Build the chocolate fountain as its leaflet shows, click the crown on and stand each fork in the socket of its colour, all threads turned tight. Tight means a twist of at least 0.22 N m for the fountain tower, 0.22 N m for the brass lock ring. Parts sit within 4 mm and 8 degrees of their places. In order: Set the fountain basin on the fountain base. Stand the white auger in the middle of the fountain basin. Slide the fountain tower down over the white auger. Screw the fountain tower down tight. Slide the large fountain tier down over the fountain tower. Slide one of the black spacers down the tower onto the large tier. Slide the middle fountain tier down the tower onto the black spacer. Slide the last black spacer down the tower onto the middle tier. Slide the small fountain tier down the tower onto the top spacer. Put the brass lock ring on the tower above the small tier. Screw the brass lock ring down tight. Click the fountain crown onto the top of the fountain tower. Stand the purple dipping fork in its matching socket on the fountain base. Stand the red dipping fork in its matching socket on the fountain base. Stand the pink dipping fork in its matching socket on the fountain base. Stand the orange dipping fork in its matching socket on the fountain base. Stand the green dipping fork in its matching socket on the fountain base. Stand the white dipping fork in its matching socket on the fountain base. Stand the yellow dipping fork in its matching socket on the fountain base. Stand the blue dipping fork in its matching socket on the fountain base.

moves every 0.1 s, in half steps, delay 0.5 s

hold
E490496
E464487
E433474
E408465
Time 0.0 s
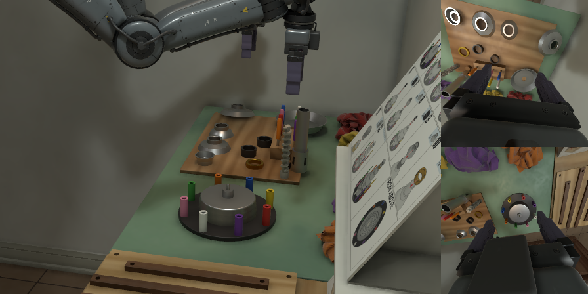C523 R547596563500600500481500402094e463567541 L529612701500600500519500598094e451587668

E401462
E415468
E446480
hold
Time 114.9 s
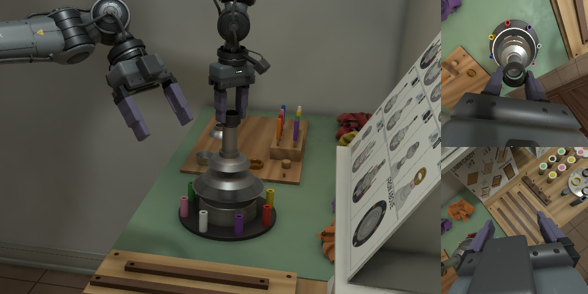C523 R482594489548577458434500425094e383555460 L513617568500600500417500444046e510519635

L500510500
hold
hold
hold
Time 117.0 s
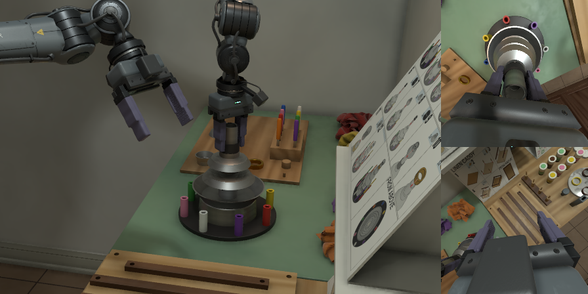C523 R482594489548577458434500425094e383555460 L513635568500600500417500444046e507530631

L500480500
L500460502
L497452512
L488450527
L479454556
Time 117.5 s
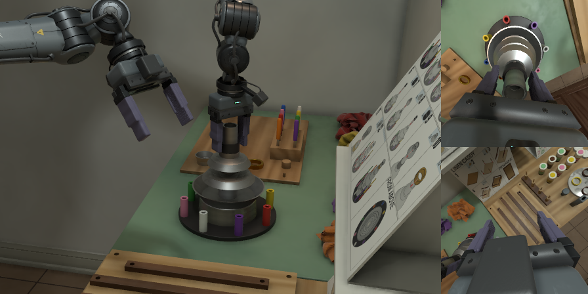C523 R482594489548577458434500425094e383555461 L513635568500600501417500444063e507530631

L471464583
L467480605e507476600
L470492615
L472504623
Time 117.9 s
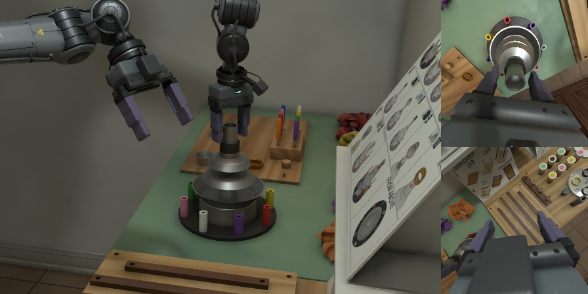C523 R482594489548577458434500425094e383555461 L512628569500600500417500444063e509526634

L478512622
L482518622
L488524621500500502503
L492530621
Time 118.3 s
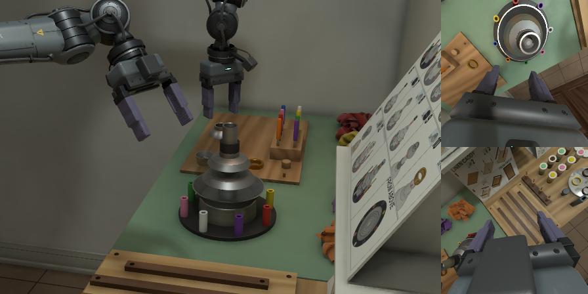C523 R482594489549577458434500424094e383556461 L505620589501600500417501444063e511519658

L496534619e442498599
L502538616e438496592
L506542616e433500584
L508546616e432504574
